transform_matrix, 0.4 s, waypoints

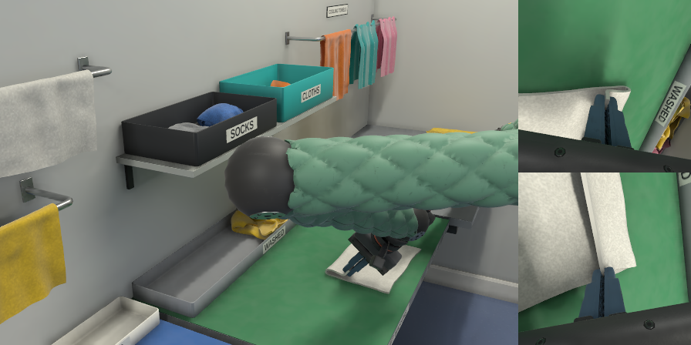R 535 -157 29, 62 10 -78, 79 -3 62, 3. L 559 72 29, 61 -9 -79, 79 -4 62, 3. Base. Camera 206 1148 684, 46 -82 -34, -88 -48 -1
right matrix: -0.034 0.787 0.616 0.535 0.995 -0.034 0.099 -0.157 0.098 0.616 -0.782 0.029; gripper: 0.003
left matrix: 0.085 0.787 0.611 0.559 0.995 -0.036 -0.092 0.072 -0.051 0.616 -0.786 0.029; gripper: 0.003
base: 0.000 0.000 0.000

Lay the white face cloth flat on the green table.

right matrix: -0.035 0.788 0.615 0.541 0.995 -0.033 0.099 -0.158 0.098 0.615 -0.782 0.030
left matrix: 0.084 0.786 0.613 0.565 0.995 -0.038 -0.088 0.072 -0.046 0.617 -0.786 0.029
